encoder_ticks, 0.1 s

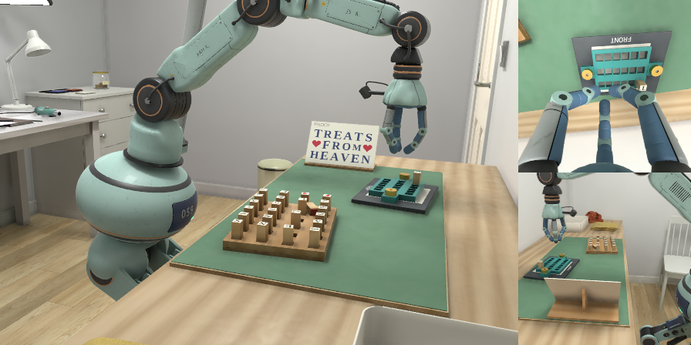R joints 5 33 61 1 75 -55, 592 -55 137, 0 -1 -100, 65 76 -1, 16, tips 0 -16 147, 14 8 147, -14 8 147. Torso joints 155. Base. Camera 652 -1195 345, -31 92 -24, 94 33 3
2107,2423,2743,2056,2898,1423,16,0,-16,147,14,8,147,-14,8,147,155,0,0,2048

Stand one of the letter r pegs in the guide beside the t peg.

2114,2416,2756,2057,2892,1438,22,0,-21,147,18,10,147,-18,10,147,155,0,0,2048
